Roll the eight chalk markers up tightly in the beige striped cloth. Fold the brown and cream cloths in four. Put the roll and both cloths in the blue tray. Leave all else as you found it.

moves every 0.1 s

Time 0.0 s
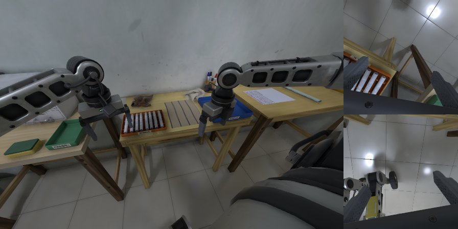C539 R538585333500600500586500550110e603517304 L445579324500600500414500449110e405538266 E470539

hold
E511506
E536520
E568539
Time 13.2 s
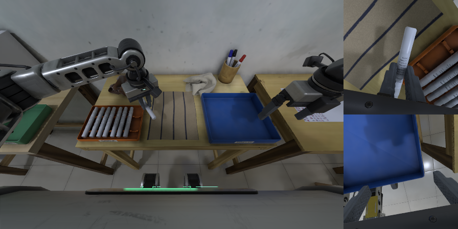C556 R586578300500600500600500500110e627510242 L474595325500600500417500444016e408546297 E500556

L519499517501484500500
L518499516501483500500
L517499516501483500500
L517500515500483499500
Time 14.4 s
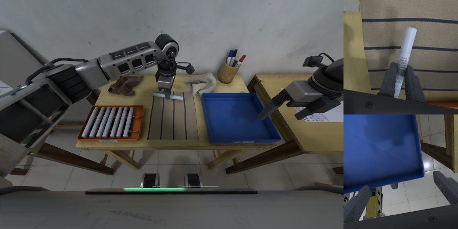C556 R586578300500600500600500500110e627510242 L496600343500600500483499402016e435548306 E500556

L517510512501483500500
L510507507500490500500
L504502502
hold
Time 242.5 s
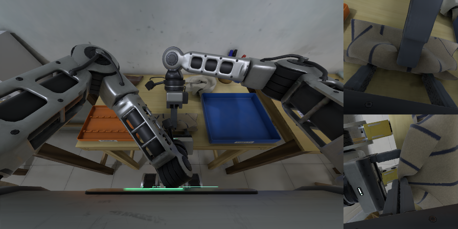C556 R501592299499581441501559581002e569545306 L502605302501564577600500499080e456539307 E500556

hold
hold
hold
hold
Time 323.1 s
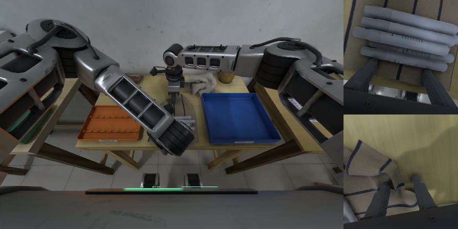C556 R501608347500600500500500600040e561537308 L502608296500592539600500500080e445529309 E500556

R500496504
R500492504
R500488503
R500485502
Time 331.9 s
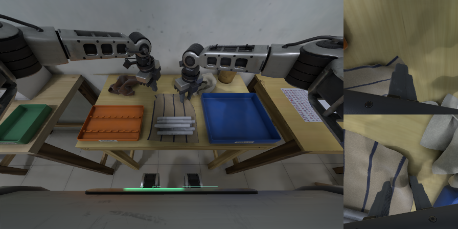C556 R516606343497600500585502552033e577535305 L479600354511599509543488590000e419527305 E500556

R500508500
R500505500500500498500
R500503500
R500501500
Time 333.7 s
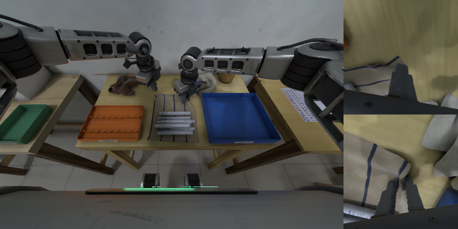C556 R516609343500600500585500552018e576536306 L479600354511599509543488590000e419527305 E500556

hold
R500500500500500500497
hold
R500500500500500500497
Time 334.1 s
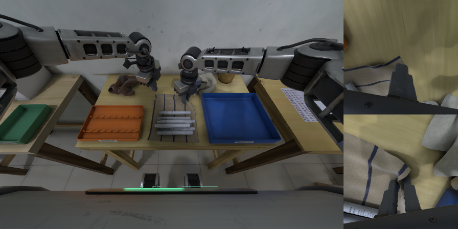C556 R516609343500600500585500552012e576536306 L479600354511599509543488590000e419527305 E500556

hold
R500501500500500500497
hold
R500501500500500500497
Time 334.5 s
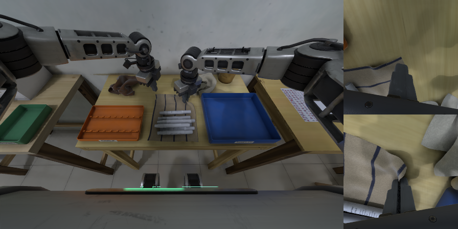C556 R516609343500600500585500552002e576536306 L479600354511599509543488590000e419527305 E500556

hold
hold
R501501501500500499508
hold
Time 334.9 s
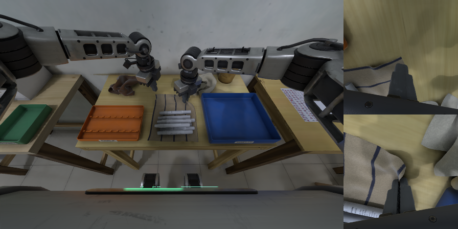C556 R516609343500600500585500552002e575536306 L479600354511599509543488590000e419527305 E500556

R500501500500500500500
hold
hold
hold
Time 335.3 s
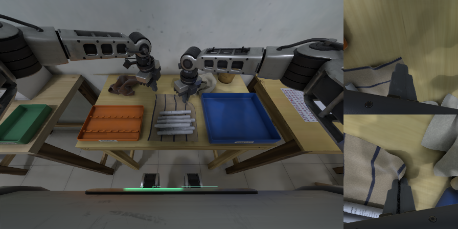C556 R516609343500600500585500552002e575536306 L479600354511599509543488590000e419527305 E500556

hold
hold
hold
hold
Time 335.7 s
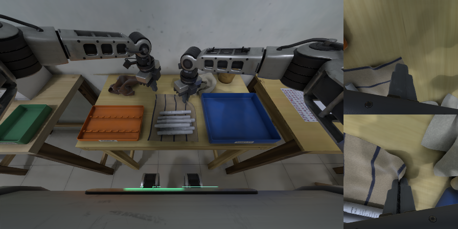C556 R516609343500600500585500552002e575536306 L479600354511599509543488590000e419527305 E500556

hold
hold
hold
hold
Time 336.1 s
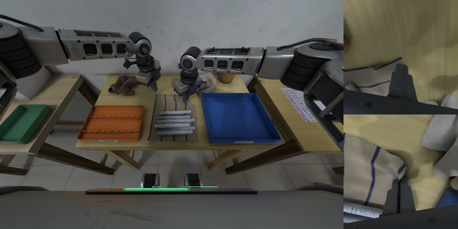C556 R516609343500600500585500552002e575536306 L479600354511599509543488590000e419527305 E500556

hold
hold
hold
hold
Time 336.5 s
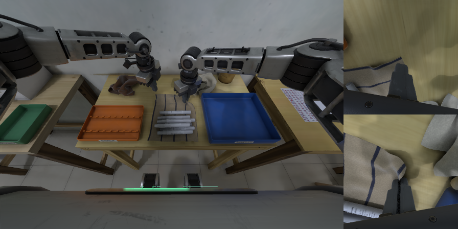C556 R516609343500600500585500552002e575536306 L479600354511599509543488590000e419527305 E500556

hold
hold
hold
hold
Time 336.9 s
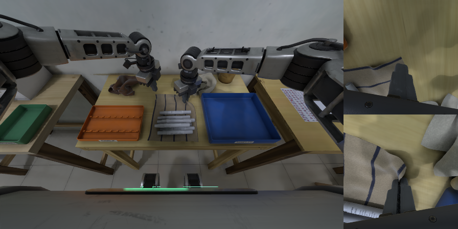C556 R516609343500600500585500552002e575536306 L479600354511599509543488590000e419527305 E500556

hold
hold
hold
hold
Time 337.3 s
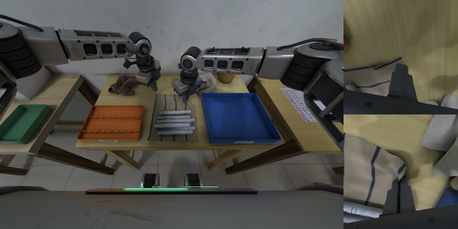C556 R516609343500600500585500552002e575536306 L479600354511599509543488590000e419527305 E500556

hold
hold
R501495499500500500490
R502490499e502491501
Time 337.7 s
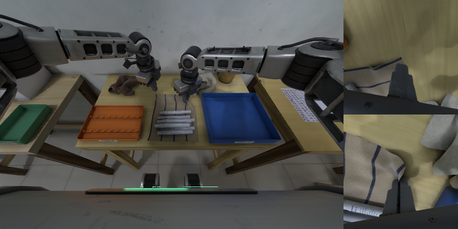C556 R516607343500600500585500552002e576536306 L479600354511599509543488590000e419527305 E500556

R502487499
R502487499
R502487499
R501487499
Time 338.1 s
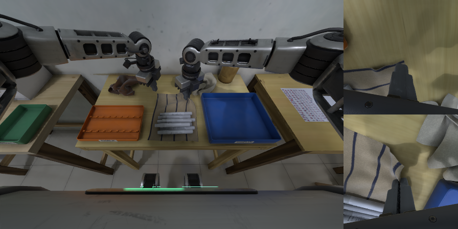C556 R517602343500600500585500552002e577532306 L479600354511599509543488590000e419527305 E500556

R501487499
R502487499
R501492499
hold
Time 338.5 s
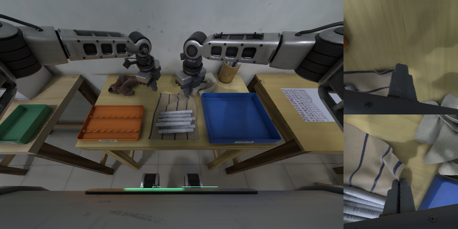C556 R518597342500600500585500552002e579530305 L479600354511599509543488590000e419527305 E500556

hold
hold
hold
R496497495
R491493491
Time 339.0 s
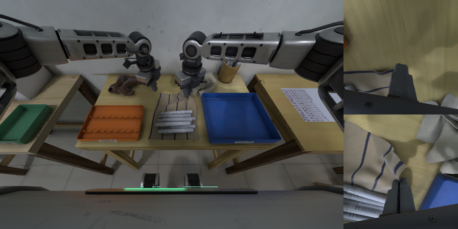C556 R516597341500600500585500552002e578530305 L479600354511599509543488590000e419527305 E500556

R489493491
R490496492
R490499493
R490501495
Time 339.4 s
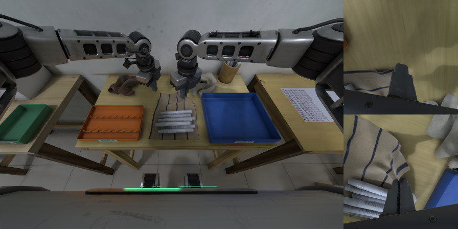C556 R512595338500600500585500552002e576529306 L479600354511599509543488590000e419527305 E500556

R491504496
R491506497
R492508497
R493509498
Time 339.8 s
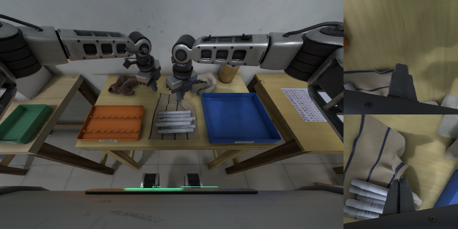C556 R509597336500600500585500552002e574530307 L479600354511599509543488590000e419527305 E500556

R496507499
R498503500
hold
hold
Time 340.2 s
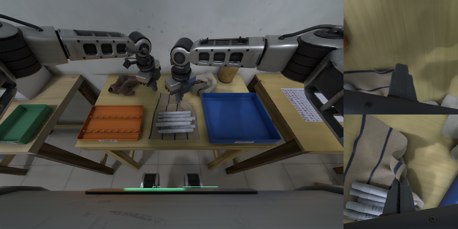C556 R508599336500600500585500552002e572531307 L479600354511599509543488590000e419527305 E500556

R501496497503506501500
R503493494507513502500e513492497
R503492493509516502500e512492497
R503494493508516502500e511493497
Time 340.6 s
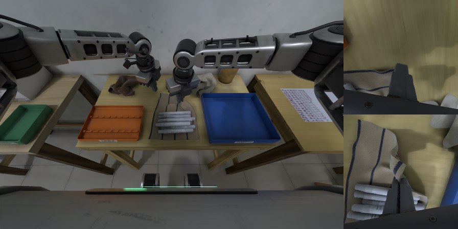C556 R508597334499599510593498536002e576530306 L479600354511599509543488590000e419527305 E500556

R503495494508515502500
R503495495508515502500
R503496496508516502500
R503497498509516502500
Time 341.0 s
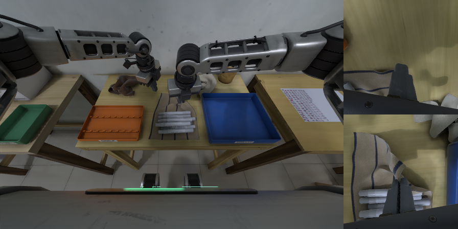C556 R510595332499598521599498516002e579528305 L479600354511599509543488590000e419527305 E500556

R503498499509515503500
R503499499509513505500
R503500499509513506500
R503500499509513506500
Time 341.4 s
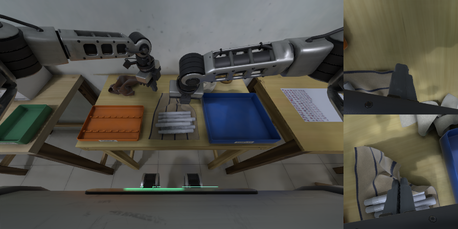C556 R511594332498593536600505493002e582529304 L479600354511599509543488590000e419527305 E500556

R502500499509513506500
R503500500509513506500e502502499
R503499500509513506500 Le502496500
R503499500509513506500
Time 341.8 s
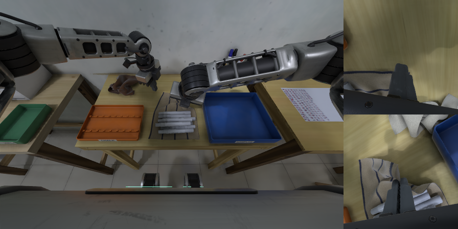C556 R512594331498588547596514478002e584530304 L479599354511599508543488590000e419526305 E500556

R503500499509513506500
R503501500509512505500
R501500500506507503500
hold
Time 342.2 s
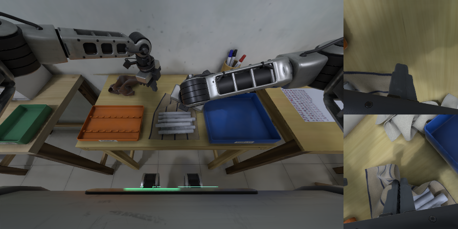C556 R513594331500582558590524465002e583533303 L479600354511599509543488590000e419526305 E500556

R500500500
hold
hold
L506500501500507500500
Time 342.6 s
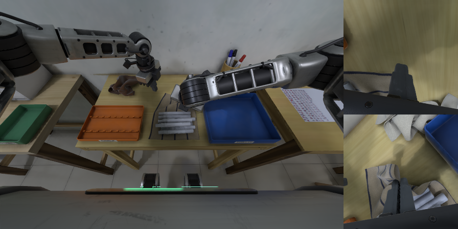C556 R513594331500582557591524465002e583533303 L479600354511599509544488589000e419526305 E500556

L513499501501515500500
L516499501501518499500
L515499501501518499500
L515500501501518500500
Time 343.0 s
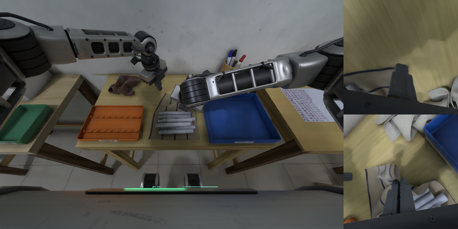C556 R513594331500582557591524465002e583533303 L485599355514599507565486575000e423527307 E500556

L516499501501518500500
L515499501501518499500
L515499501501518499500
L515499502501518500500
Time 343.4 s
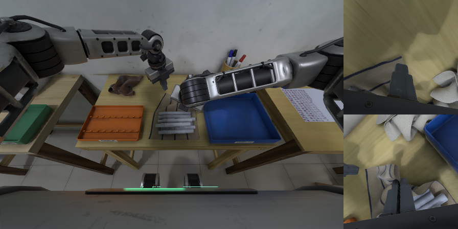C556 R513594331500582557591524465002e583533303 L491599355516599504581485557000e429529308 E500556

L515499501501518500500
L515500501501518499500
L515500501501518499500
L515499502501518500500
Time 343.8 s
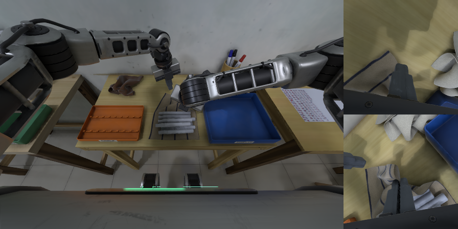C556 R513594331500582557591524465002e583533303 L498599356517599501593484533000e435530309 E500556

L514499501501517500500
L509499500501511499500
L503500500
hold
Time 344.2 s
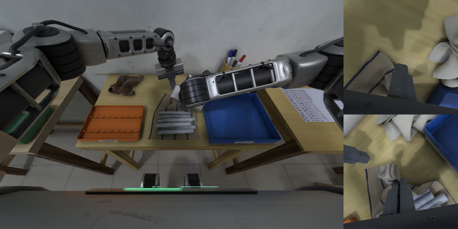C556 R513594331500582557591524465002e583533303 L502599356517598499597483517000e439531309 E500556

hold
L500500500500500500540
L500500500500500500540
L500500500500500500540
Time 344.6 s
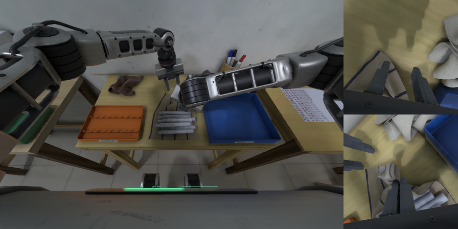C556 R513594331500582557591524465002e583533303 L502599356518598499597483517039e439531309 E500556

L500500500500500500540
L500500500500500500531
hold
hold
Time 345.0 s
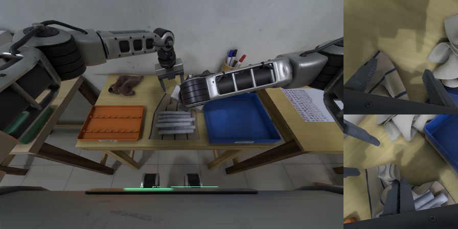C556 R513594331500582557591524465002e583533303 L502599356518598499597483517080e439531309 E500556

hold
hold
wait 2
L506499494496506497500
L512498487493512494500
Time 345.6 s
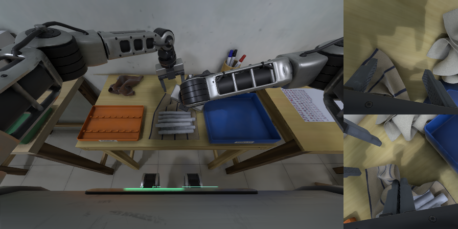C556 R513594331500582557591524465002e583533303 L503598355519598497597482514080e440532309 E500556

L514498484491514492500
L514498484491514492500
L514499485491514492500
L514498486491513493500
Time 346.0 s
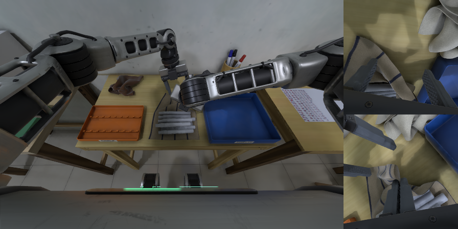C556 R513594331500582557591524465002e583533303 L509598348528593477595470495080e444535309 E500556

L508499491494508496500
L503499496498503498500
hold
hold
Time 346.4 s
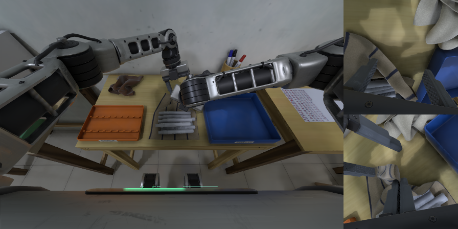C556 R513594331500582557591524465002e583533303 L511597346530591472594467491080e446537309 E500556

hold
R501500500499501493500
R501500500497501487500
R500501501497501484500
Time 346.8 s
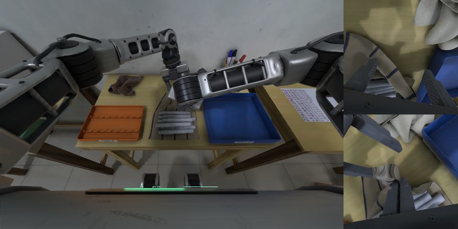C556 R513594331511583555592512464002e579533305 L511597346530591472594467492080e446537309 E500556

R501501501497501483500
R501501501497501483500
R500502501497501484500
R500503501497501484500
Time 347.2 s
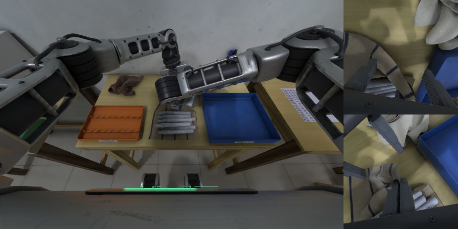C556 R514595332532580551592488463002e567532308 L511597346530591472594467492080e446537309 E500556

R500503501497501485500
R499504502498500490500
R497506502
R496508502
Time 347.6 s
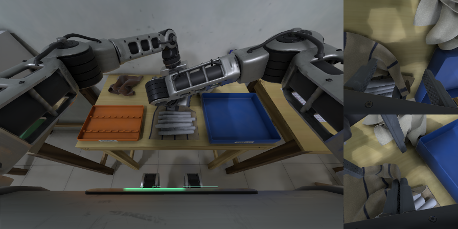C556 R513597333541577549590476463002e559533309 L511597346530591472594467492080e446537309 E500556

R495509502
R496506502
hold
hold
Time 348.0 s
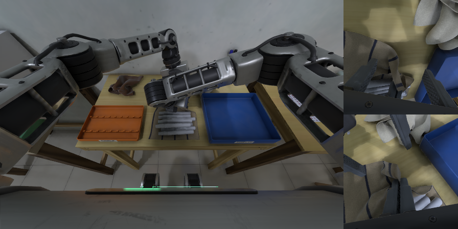C556 R511599333541577550590476463002e557534309 L511597346530591472594467492080e446537309 E500556

hold
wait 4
R500500500500500500534
hold
hold
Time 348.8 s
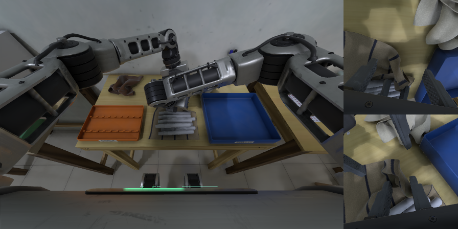C556 R511599333541577550590476463032e557534309 L511597346530591472594467492080e446537309 E500556

hold
hold
hold
hold
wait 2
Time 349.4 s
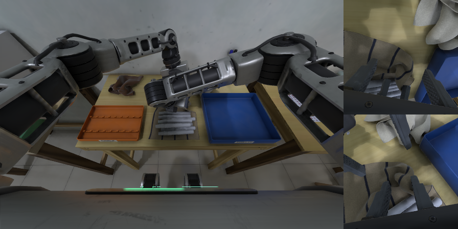C556 R511599333541577550590476463036e557534309 L511597346530591472594467492080e446537309 E500556

hold
hold
hold
hold
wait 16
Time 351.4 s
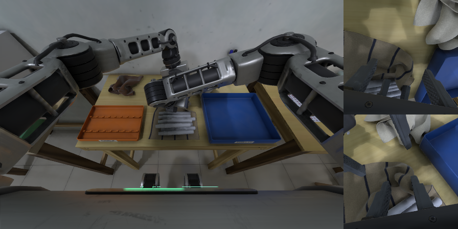C556 R511599333541577550590476463036e557534309 L511597346530591472594467492080e446537309 E500556

R500491493500499504500e507493500
R500483487499498508500e516489500
R500482486499497510500e519490499
R500485488498497510500e520493498
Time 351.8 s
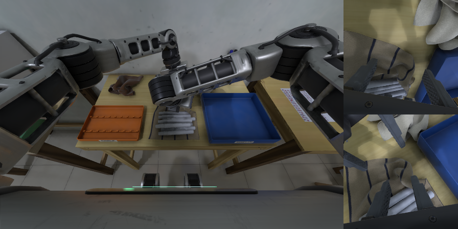C556 R511593328530581550593486466036e563531309 L511597346530591472594467492080e446537309 E500556

R501488491494495510500e524494496
R503491493490493509500e528493495
R506492494488493509500e530495493
R508492494488493509500 L500501500
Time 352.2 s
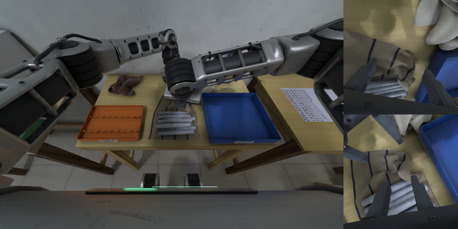C556 R513589325514591539597495476036e575528307 L511597346530591472594467492080e446537309 E500556

R511492495488492509500
R514494495488492509500
R517495496488492509500
R519495496488492509500
